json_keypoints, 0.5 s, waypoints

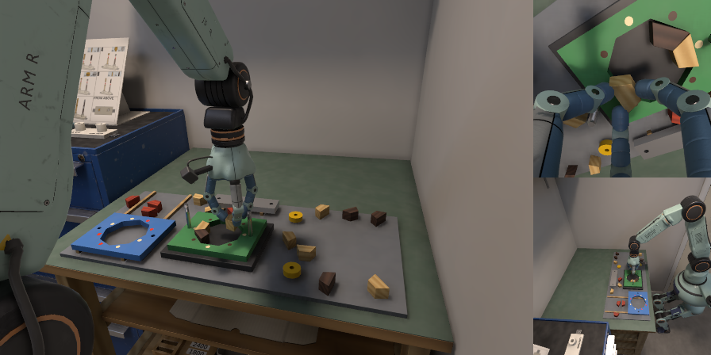R 399 -22 81, -1 0 -100, 86 52 -1, 21, tips 0 -17 146, 19 11 147, -15 6 146. Base. Camera -138 -256 417, 87 27 -41, 28 -96 -4
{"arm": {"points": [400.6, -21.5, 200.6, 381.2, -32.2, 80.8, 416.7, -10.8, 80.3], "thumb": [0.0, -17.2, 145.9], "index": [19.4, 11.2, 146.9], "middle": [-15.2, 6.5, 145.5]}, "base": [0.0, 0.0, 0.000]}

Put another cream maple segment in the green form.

{"arm": {"points": [402.5, -25.2, 178.4, 388.0, -30.2, 58.6, 410.4, -17.2, 58.2], "thumb": [0.0, -15.1, 144.4], "index": [12.0, 7.2, 144.0], "middle": [-11.2, 6.5, 143.5]}, "base": [0.1, 0.0, 0.000]}
